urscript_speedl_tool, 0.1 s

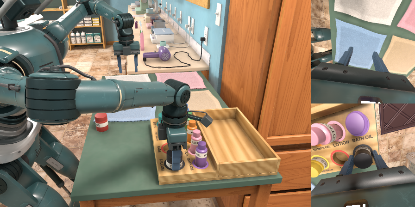R 43 469 574, 0 100 0, 10 0 -100, 55. L -130 368 1074, 0 100 0, 100 0 10, 58. Base. Camera 522, -1 45 89, 100 2 0

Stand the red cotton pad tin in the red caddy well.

speedl(in_tool([0.000, 0.000, -0.070, 0.00, 0.00, 0.00]), a=5) # right
rq_move(128) # right
speedl(in_tool([0.000, 0.000, 0.000, 0.00, 0.00, 0.00]), a=5) # left
rq_move(119) # left
set_base([0.000, 0.000, 0.00])
